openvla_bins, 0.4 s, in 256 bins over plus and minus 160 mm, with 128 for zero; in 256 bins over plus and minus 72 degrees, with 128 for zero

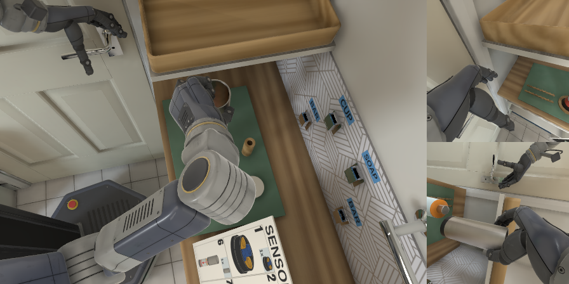R -1 -73 536, 45 -36 82, -81 -55 20, 52, tips 15 14 124, 24 80 125, 7 81 125, -10 43 56, -22 42 51. L -240 -203 661, 36 54 76, -49 80 -34, 96, tips 15 12 123, 21 -106 124, 4 -106 125, -13 -107 122, -28 -104 102. Base. Camera 786, 2 -37 -93

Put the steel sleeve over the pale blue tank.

101 134 129 126 128 130 98 128 128 128 128 128 128 128 128 128 128 128 128 128 128 128 128 128 128 128 128 128 255 128 128 128 128 128 128 128 128 128 128 128 128 128 128 128 128 128 128
